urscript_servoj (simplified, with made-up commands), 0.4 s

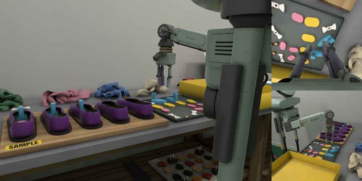R joints 64 106 -76 89 -74 104 -78, 728 -155 947, 0 0 -100, 96 30 0, 34. Torso joints 572. Base. Camera -140 474 1131, 86 -46 -21, -47 -88 1
servoj([1.1140, 1.8422, -1.3210, 1.5503, -1.2921, 1.8183, -1.3660])
rq_move(183)
set_torso([0.572])
set_base([0.000, 0.000, 0.0000])

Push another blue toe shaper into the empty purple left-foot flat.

servoj([1.1746, 1.8234, -1.3610, 1.4507, -1.3398, 1.7992, -1.3425])
set_base([0.000, 0.000, -0.0001])
